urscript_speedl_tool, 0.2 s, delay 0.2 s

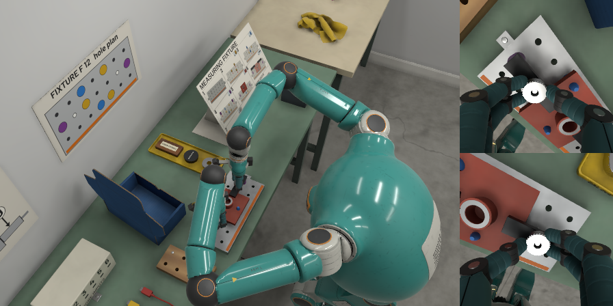R 20 1194 796, 0 100 0, -5 0 100, 20, tips 0 -19 145, 12 18 146, -12 19 147. L -54 1196 657, 0 100 0, -34 0 94, 20, tips 0 19 145, 12 -19 146, -12 -19 146. Base. Camera 1272, -1 79 61, 100 1 0

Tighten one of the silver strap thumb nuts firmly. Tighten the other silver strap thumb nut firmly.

speedl(in_tool([-0.003, 0.001, 0.000, -0.03, 0.00, 0.02]), a=5) # right
rq_move(244) # right
set_thumb([0.000, 0.000, 0.000]) # right
set_index([0.000, 0.000, 0.000]) # right
set_middle([0.000, 0.000, 0.000]) # right
speedl(in_tool([0.003, 0.000, 0.000, 0.00, 0.00, 0.03]), a=5) # left
rq_move(244) # left
set_thumb([0.000, 0.000, 0.000]) # left
set_index([0.000, 0.000, 0.000]) # left
set_middle([0.000, 0.000, 0.000]) # left
set_base([0.000, 0.000, 0.00])
